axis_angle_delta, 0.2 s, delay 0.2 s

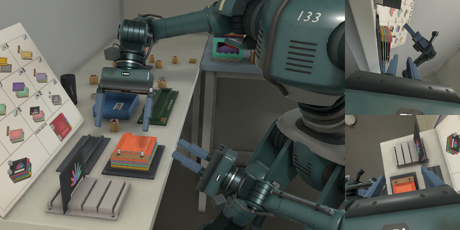R 457 -114 128, 35 44 -83, 79 -61 1, 96. L 334 -65 55, 58 -73 35, -31 20 93, 24. Base. Camera 753 637 517, -45 -79 -42, -87 48 2

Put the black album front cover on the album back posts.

right position: 7.7 0.2 0.2; rotation: -0.01 0.88 0.48 0.2; gripper: 3.8
left position: 0.0 0.0 0.0
base: 0.0 0.0 0.0
